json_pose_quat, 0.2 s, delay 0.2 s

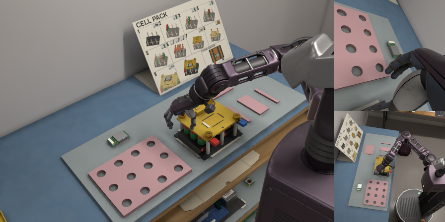R 482 -152 983, 0 0 -100, 87 50 0, 52, tips 13 7 104, 20 71 105, 5 72 105, -8 34 55, -18 33 50. Base. Camera -23 449 1708, 52 -56 -65, -75 -65 -4
{"arm": {"position": [0.482, -0.152, 0.983], "rotation": [0.000, 0.500, 0.866, -0.001], "gripper": 0.052, "thumb": [0.013, 0.007, 0.104], "index": [0.020, 0.071, 0.105], "middle": [0.005, 0.072, 0.105], "ring": [-0.008, 0.034, 0.055], "little": [-0.018, 0.033, 0.050]}, "base": [0.000, 0.000, 0.000]}

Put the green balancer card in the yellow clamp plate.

{"arm": {"position": [0.560, -0.116, 0.959], "rotation": [0.007, 0.625, 0.781, 0.005], "thumb": [0.012, 0.006, 0.104], "index": [0.020, 0.072, 0.105], "middle": [0.006, 0.072, 0.105], "ring": [-0.008, 0.034, 0.054]}}
